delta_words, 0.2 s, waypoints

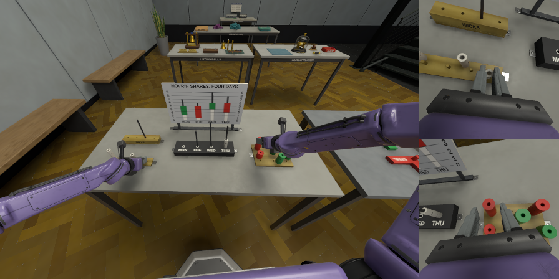R 269 502 476, -8 67 74, 99 0 11, 48. L -334 569 408, 2 69 72, 100 0 -2, 17. Base. Head -4 46. Camera 608, 0 72 69, 100 0 0

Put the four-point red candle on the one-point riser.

R right 0 L right 21 up 34 away 3 cw 1 close 9 B500500500
